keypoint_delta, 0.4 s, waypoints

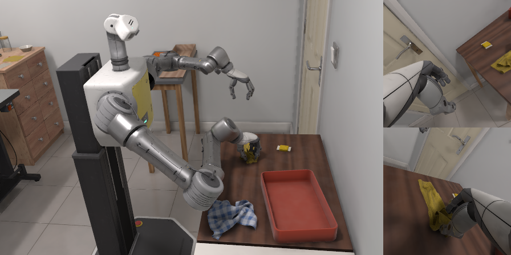R 183 881 1347, 13 99 8, 83 -15 53, 16, tips 15 27 135, 25 62 135, 6 58 136, -11 57 132. L 188 759 1696, 0 100 0, -99 0 15, 51, tips 13 -17 134, 25 -84 135, 7 -85 135, -11 -85 131. Base. Camera 1681, -4 47 88, 100 8 0

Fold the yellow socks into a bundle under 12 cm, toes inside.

R502506500514497510487502492t501507499i500491500m500499499r500496500 L501500501495500498504500498t500500500i500500500m500500500r500500500 B500500500
